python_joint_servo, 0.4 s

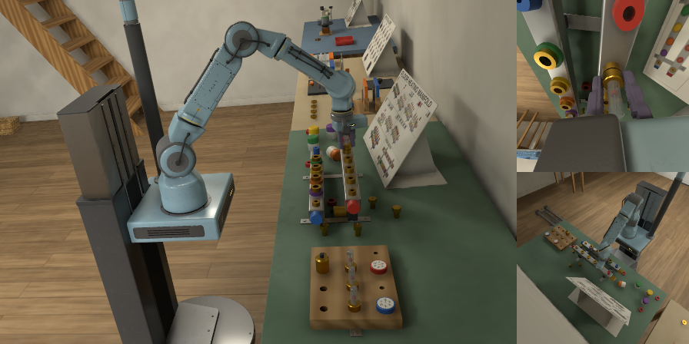R joints -21 33 -14 96 -7 61 -121, 577 104 956, -1 0 -100, 95 31 -1, 26. Torso joints 488. Base. Camera 538 -1337 1591, -15 89 -44, 99 11 -11
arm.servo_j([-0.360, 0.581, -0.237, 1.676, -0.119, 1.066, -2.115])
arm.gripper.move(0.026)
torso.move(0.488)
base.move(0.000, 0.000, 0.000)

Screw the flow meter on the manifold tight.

arm.servo_j([-0.436, 0.596, -0.338, 1.672, -0.051, 1.086, -1.756])
arm.gripper.move(0.001)
